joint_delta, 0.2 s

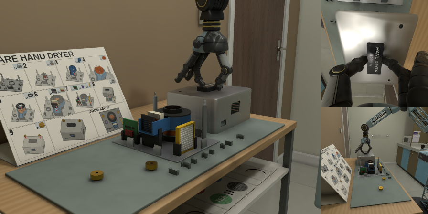R joints 31 41 17 86 -13 55 -19, 761 -263 143, -1 0 -100, 99 13 -1, 37, tips 0 -31 175, 30 117 164, 0 29 177, -30 118 163. Torso joints 521. Camera 14 625 339, 73 -64 -24, -66 -75 -1

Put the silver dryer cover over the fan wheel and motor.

R501495501500502503499485t500538482i500494504m500444468r500494505
